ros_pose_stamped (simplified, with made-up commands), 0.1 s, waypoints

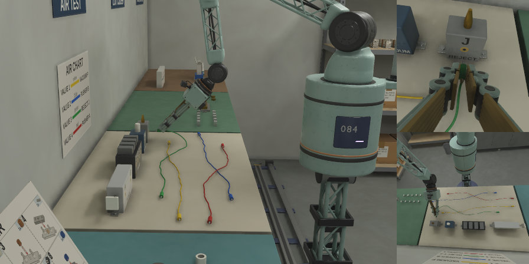R -292 -694 919, -4 -69 -73, -100 5 0, 11. Base. Camera 1775 -593 1484, -96 2 -27, 2 100 2
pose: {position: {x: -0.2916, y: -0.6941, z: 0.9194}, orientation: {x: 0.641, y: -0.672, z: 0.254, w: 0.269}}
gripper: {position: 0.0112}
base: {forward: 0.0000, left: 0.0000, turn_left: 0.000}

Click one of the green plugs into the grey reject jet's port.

pose: {position: {x: -0.2937, y: -0.6951, z: 0.9162}, orientation: {x: 0.649, y: -0.664, z: 0.260, w: 0.266}}
gripper: {position: 0.0000}
base: {forward: 0.0007, left: 0.0001, turn_left: 0.000}
